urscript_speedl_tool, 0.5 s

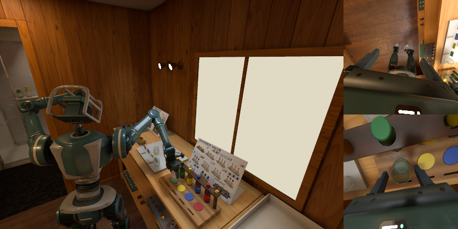R 18 787 909, 15 98 10, 56 0 -83, 70. L -694 458 1140, 0 100 0, 99 0 16, 110. Base. Camera 893, 0 34 94, 100 0 0

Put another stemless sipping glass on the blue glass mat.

speedl(in_tool([0.039, -0.124, -0.136, 0.01, 0.00, 0.01]), a=5) # right
rq_move(92) # right
speedl(in_tool([0.000, 0.000, 0.000, 0.00, 0.00, 0.00]), a=5) # left
rq_move(0) # left
set_base([0.000, 0.000, 0.000])
